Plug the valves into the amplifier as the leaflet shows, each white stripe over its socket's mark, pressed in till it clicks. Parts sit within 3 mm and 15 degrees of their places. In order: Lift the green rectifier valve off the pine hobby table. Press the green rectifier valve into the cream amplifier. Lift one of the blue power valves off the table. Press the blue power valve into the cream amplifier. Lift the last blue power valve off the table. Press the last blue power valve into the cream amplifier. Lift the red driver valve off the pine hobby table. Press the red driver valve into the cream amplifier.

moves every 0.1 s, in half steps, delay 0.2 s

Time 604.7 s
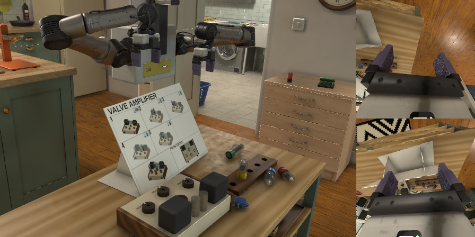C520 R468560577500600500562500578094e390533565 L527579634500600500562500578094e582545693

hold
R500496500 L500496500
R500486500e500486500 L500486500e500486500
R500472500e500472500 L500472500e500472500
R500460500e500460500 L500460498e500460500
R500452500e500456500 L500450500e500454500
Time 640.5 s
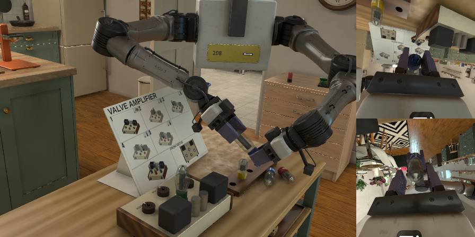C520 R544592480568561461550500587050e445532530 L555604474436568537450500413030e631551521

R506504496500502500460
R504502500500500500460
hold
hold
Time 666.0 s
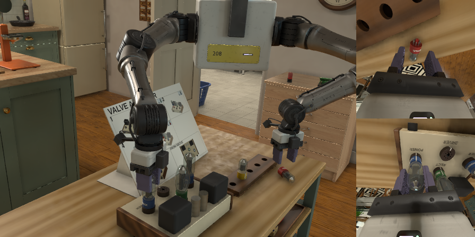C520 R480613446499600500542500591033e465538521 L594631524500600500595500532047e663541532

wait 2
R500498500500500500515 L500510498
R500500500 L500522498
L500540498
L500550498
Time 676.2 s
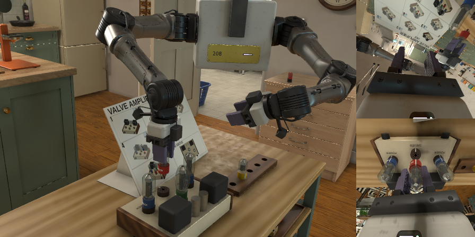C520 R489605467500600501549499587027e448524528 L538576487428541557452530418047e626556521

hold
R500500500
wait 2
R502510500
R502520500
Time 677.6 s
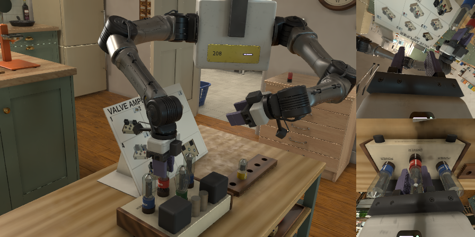C520 R489615467501600500549500587027e450529527 L538576487428541556452529417047e626556521

R500506500
hold
hold
hold
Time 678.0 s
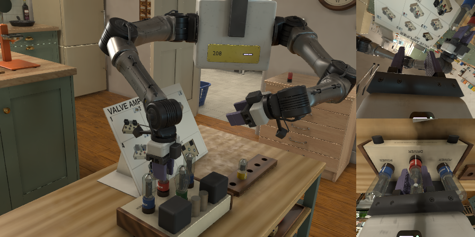C520 R489617467501600500549500587027e450531527 L538576487428541556452530418047e626556521

R502506500
R502512500
R500516500
R500522500
R500526500
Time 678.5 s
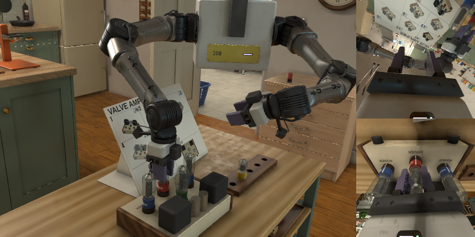C520 R489617466501600500549500587027e451531527 L538576487428541556452529417047e626556521

R500528502
L502500500
R500524500
R500516500
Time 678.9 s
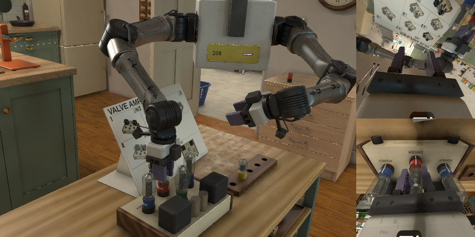C520 R489618466502600500549499587027e451532527 L538576487428541556452529417047e626556521

R500506502
R500500500
R500494500
hold
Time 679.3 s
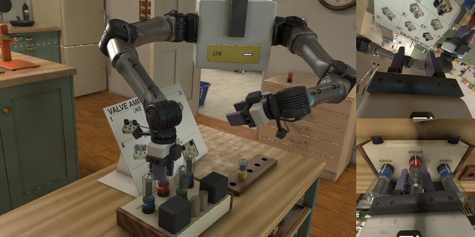C520 R489618467501600499549500587027e450532527 L538576487428541556452530417047e626556521

hold
R500500500500500500500
hold
R498500498
hold
R500500500
L498500498
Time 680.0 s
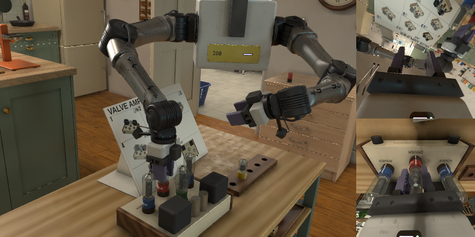C520 R489618467501600499549500587027e450532527 L538576487428541556452530417047e626556521

hold
hold
R498500498500500500515
hold
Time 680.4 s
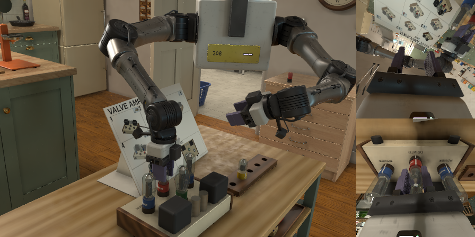C520 R489618467501600499549500587027e450532527 L538576487428541557452530418047e625556521

hold
hold
hold
hold
R502500502
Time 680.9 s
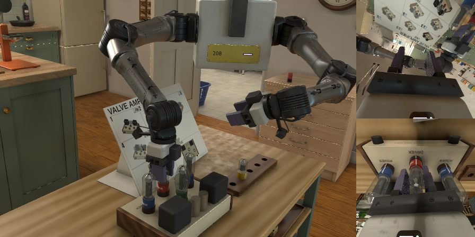C520 R489618466501600499549500587040e450532527 L538576487428541556452529417047e625556521

R502490502
R500476500
R500454500
R500430500
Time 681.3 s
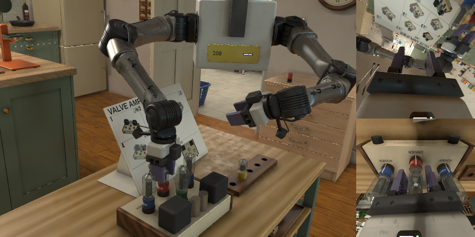C520 R489616467501600499549500587042e450531527 L538576487428541556452530418047e626556521

R502410504e486444509
R505400510502500502500
R509396518
R513400527
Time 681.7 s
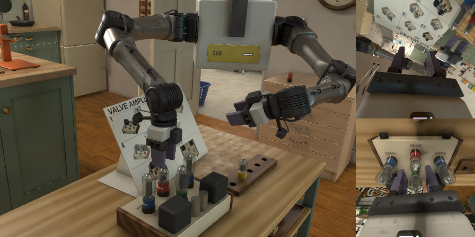C520 R490600467501600499549500587042e446520530 L538576487428541556452530417047e625556521

R520420543e479446525 L500500500
R525450561
R525476559
R518492543
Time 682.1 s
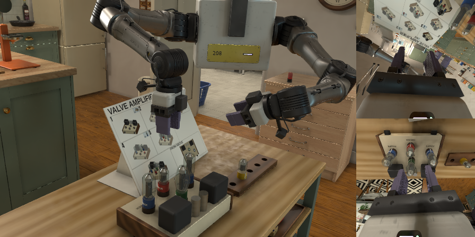C520 R493581475501600500549500587042e441509535 L538576486428541556452529417047e625556521

R511500521
R504502508
hold
R500500500
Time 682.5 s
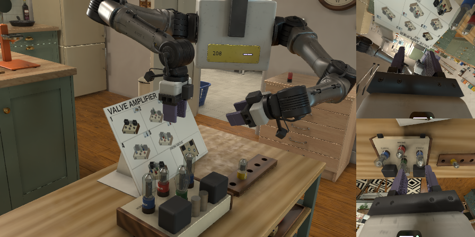C520 R496579482500600500549500587042e440508536 L538576487428541556452530418047e625556521

hold
hold
hold
hold
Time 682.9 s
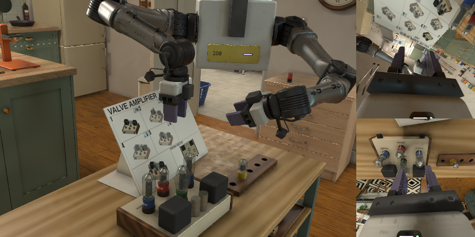C520 R496579482501600500549500587042e440508536 L538576487428541556452530417047e625556521

hold
hold
hold
hold
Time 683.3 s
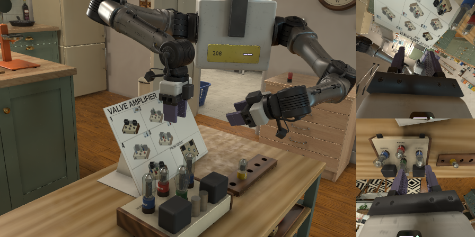C520 R496579482501600500549500587042e440508536 L538576487428541556452530417047e625556521

done
